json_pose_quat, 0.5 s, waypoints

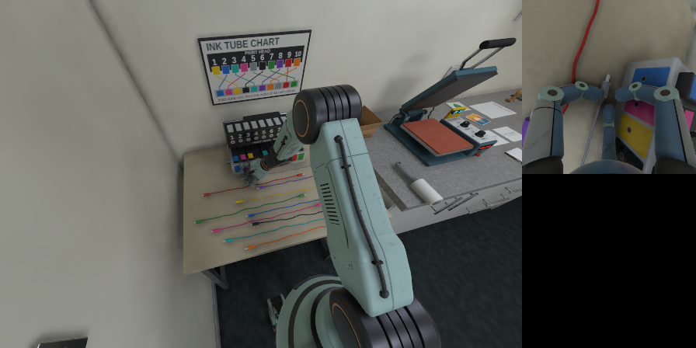R 581 124 862, 34 51 -79, 94 -16 30, 21, tips 0 -20 132, 16 9 131, -16 9 131. Base. Head -14 52. Camera 43 191 1556, 60 -15 -78, -25 -97 0
{"arm": {"position": [0.581, 0.124, 0.862], "rotation": [0.075, -0.693, -0.644, -0.316], "gripper": 0.021, "thumb": [0.000, -0.020, 0.132], "index": [0.016, 0.009, 0.131], "middle": [-0.016, 0.009, 0.131]}, "base": [0.000, 0.000, 0.000], "head": [-0.251, 0.899]}

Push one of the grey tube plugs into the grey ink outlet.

{"arm": {"position": [0.580, 0.123, 0.854], "rotation": [0.077, -0.692, -0.645, -0.316], "gripper": 0.026, "thumb": [0.000, -0.021, 0.133], "index": [0.018, 0.010, 0.133], "middle": [-0.018, 0.010, 0.133]}}
